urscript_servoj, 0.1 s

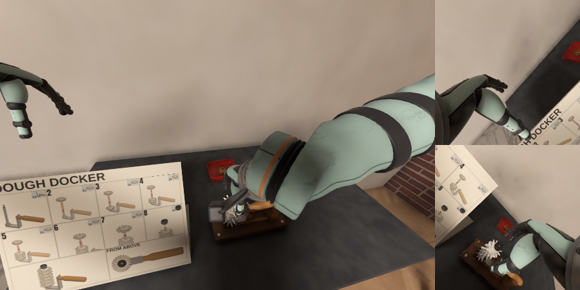R joints 133 65 -92 142 107 -90 131, 379 -86 241, 0 0 -100, 100 7 0, 55, tips 12 5 104, 20 73 105, 5 73 105. L joints 108 87 -54 107 129 -113 85, 489 275 397, 0 0 -100, -100 0 0, 81, tips 13 10 103, 18 -89 104, 3 -90 105. Torso joints 194. Base. Camera 185 -12 530, 81 -13 -58, -14 -99 3
servoj([2.3206, 1.1369, -1.6072, 2.4756, 1.8736, -1.5652, 2.2788]) # right
rq_move(81) # right
set_thumb([0.012, 0.005, 0.104]) # right
set_index([0.020, 0.073, 0.105]) # right
set_middle([0.005, 0.073, 0.105]) # right
servoj([1.8881, 1.5177, -0.9470, 1.8744, 2.2475, -1.9766, 1.4834]) # left
rq_move(0) # left
set_thumb([0.013, 0.010, 0.103]) # left
set_index([0.018, -0.089, 0.104]) # left
set_middle([0.003, -0.090, 0.105]) # left
set_torso([0.194])
set_base([0.000, 0.000, 0.0000])

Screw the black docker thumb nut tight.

servoj([2.3322, 1.1346, -1.6036, 2.4757, 1.8921, -1.5666, 2.2797]) # right
rq_move(80) # right
set_index([0.020, 0.074, 0.105]) # right
servoj([1.8882, 1.5165, -0.9471, 1.8737, 2.2467, -1.9767, 1.4835]) # left
set_base([0.000, 0.000, 0.0002])
